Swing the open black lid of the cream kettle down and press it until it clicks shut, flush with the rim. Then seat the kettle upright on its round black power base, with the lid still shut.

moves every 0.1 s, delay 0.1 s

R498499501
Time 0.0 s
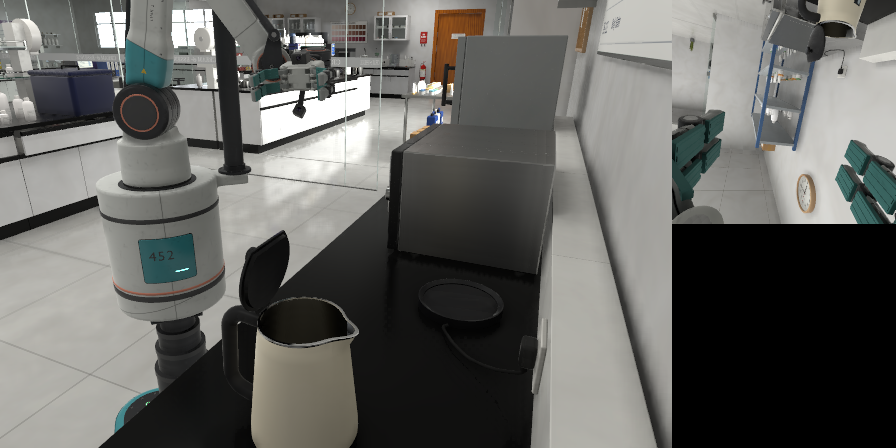C521 R478517475481512403598496481120e407431531

R497501496501502496500
R495504489503505490500
R493506481505508485500
R491509476507510481500
R490510475508511479500
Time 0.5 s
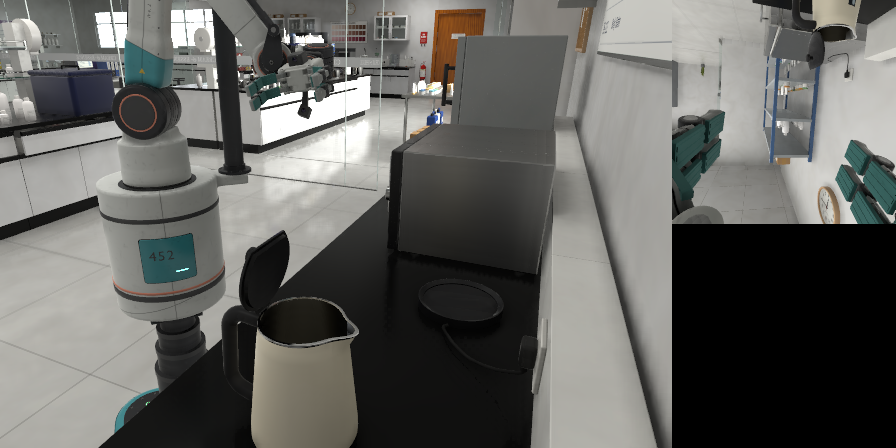C521 R476520468475522406594481471120e406431529

R490510475508512478500
R491510475507512478500
R491510475507511479500
R491510475507511479500
R491510475507511478500
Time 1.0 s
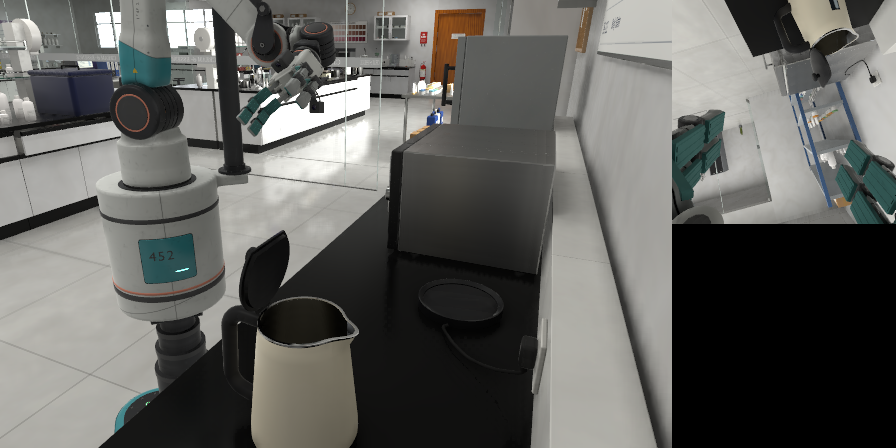C521 R471526453469547417570453447120e399430527

R492510475508511478500
R492509475508511478500
R491509475507511479500
R491509475507510479460
R492510474507510478460
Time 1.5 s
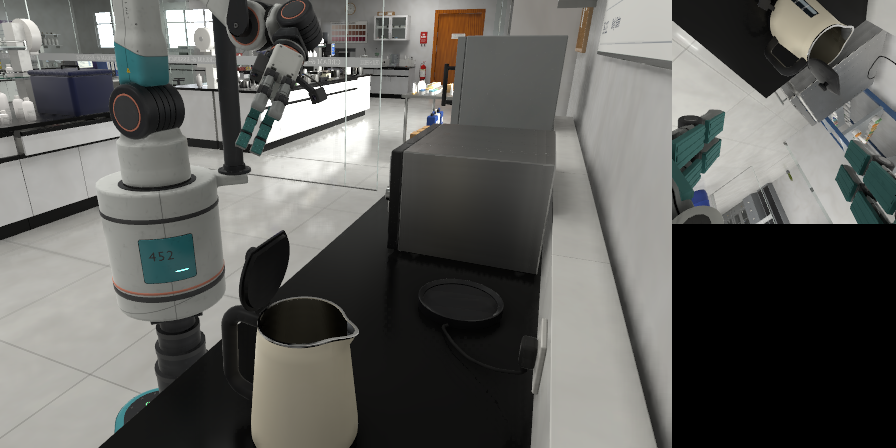C521 R467533437477571434529440425119e392430528

R492510474507511478460
R492509474507511478460
R492509475507511478464
R492509475506511478500
R492509474506511479500
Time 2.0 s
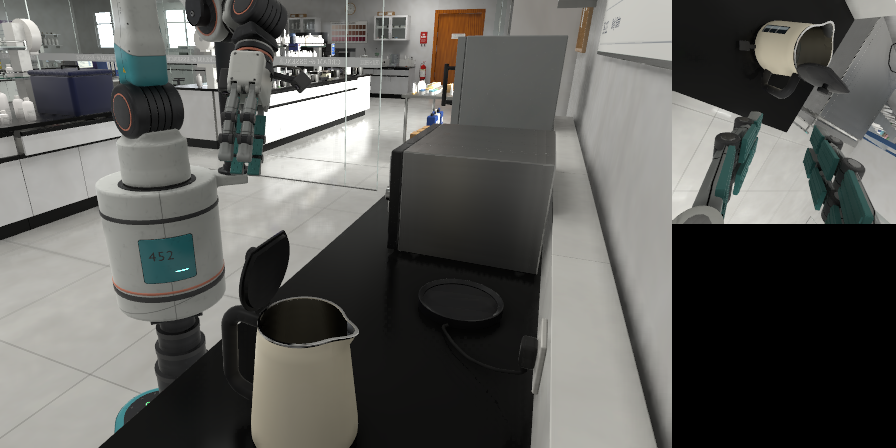C521 R464540423497585448487448415046e391430528

R492509474507511479500
R492509475507512478500
R492509475507512478500
R492509475507511479500
R492508474507511479500
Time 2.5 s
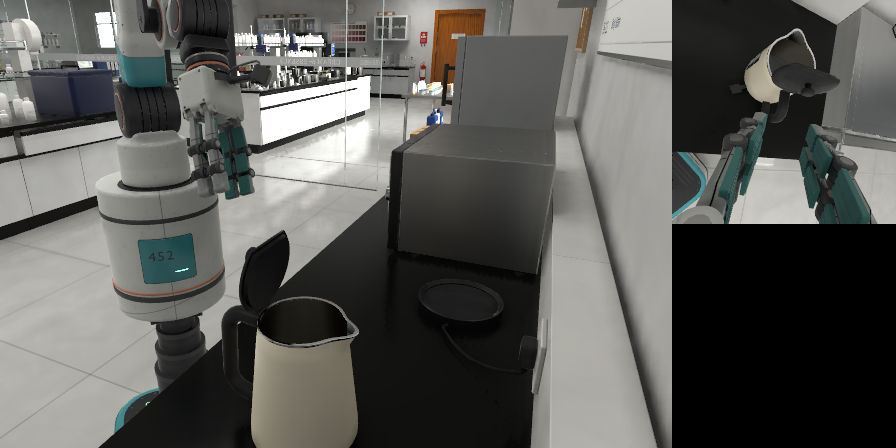C521 R460545409520588458454470416046e393430523

R492508474507512479500
R493507477506510482500
R494506482505508485500
R496503490503505491500
R497500497
